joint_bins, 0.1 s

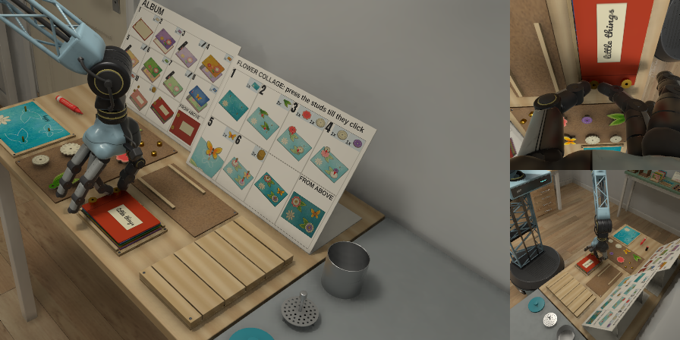R joints -36 75 -49 93 73 50 148, 752 42 873, -1 1 -100, -97 23 2, 11, tips 0 -19 175, 30 110 168, 0 15 177, -30 110 168. Torso joints 701. Base. Camera 110 -757 1666, 67 45 -59, 61 -79 10

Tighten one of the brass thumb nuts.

127 128 127 128 129 129 128 0 128 128 128 128 128 128 128 128 128 128 128 128 128 128 128 128
